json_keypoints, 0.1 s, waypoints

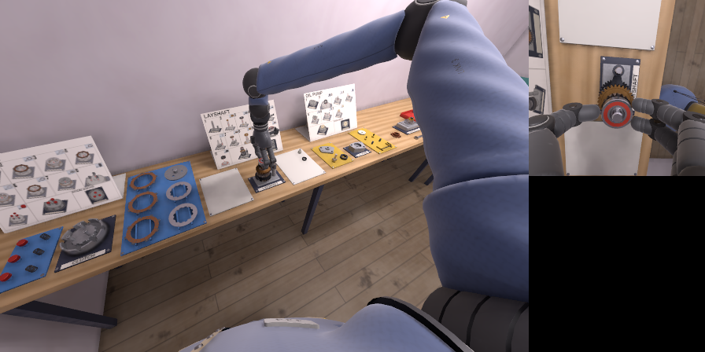R 772 -119 927, -3 -5 -100, -96 -28 4, 46, tips 0 -36 159, 15 31 161, -15 33 160. Camera 138 -18 1478, 70 -12 -71, -17 -99 0
{"arm": {"points": [775.6, -113.5, 1047.3, 803.4, -109.7, 926.1, 740.3, -128.1, 928.9], "thumb": [0.0, -36.4, 159.3], "index": [15.2, 31.2, 160.9], "middle": [-15.2, 32.6, 160.0]}}

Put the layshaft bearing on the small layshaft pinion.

{"arm": {"points": [775.6, -113.6, 1047.4, 806.6, -108.9, 926.0, 737.1, -129.2, 929.1], "thumb": [0.0, -37.6, 160.9], "index": [15.2, 37.9, 163.4], "middle": [-15.2, 36.8, 163.4]}}
